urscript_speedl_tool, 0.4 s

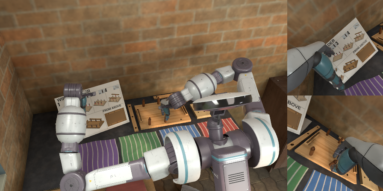R 134 1175 1225, 0 100 0, -23 0 97, 30, tips 21 33 153, 30 83 154, 6 83 154. L -363 1014 1123, 0 100 0, 22 0 -97, 119, tips 21 14 152, 30 -130 154, 6 -130 154. Base. Camera 1261, -1 63 77, 100 1 0

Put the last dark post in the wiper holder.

speedl(in_tool([-0.076, 0.020, -0.089, 0.00, 0.00, 0.00]), a=5) # right
rq_move(191) # right
set_thumb([0.000, 0.000, 0.000]) # right
set_index([0.000, 0.000, 0.000]) # right
set_middle([0.000, 0.000, 0.000]) # right
speedl(in_tool([0.000, 0.000, 0.000, 0.00, 0.00, 0.00]), a=5) # left
rq_move(0) # left
set_thumb([0.000, 0.000, 0.000]) # left
set_index([0.000, 0.000, 0.000]) # left
set_middle([0.000, 0.000, 0.000]) # left
set_base([0.000, 0.000, 0.000])
